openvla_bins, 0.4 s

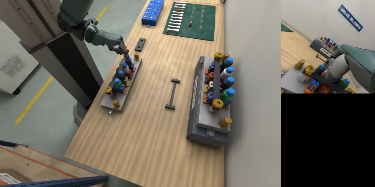R -64 -161 569, 50 51 70, 79 6 -61, 0, tips 21 44 80, 17 50 125, 6 44 75. Base. Camera 524, -5 -50 -86

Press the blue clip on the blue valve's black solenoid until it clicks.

128 128 128 128 128 128 0 128 128 128 129 126 127 128 128 128 128 128 128
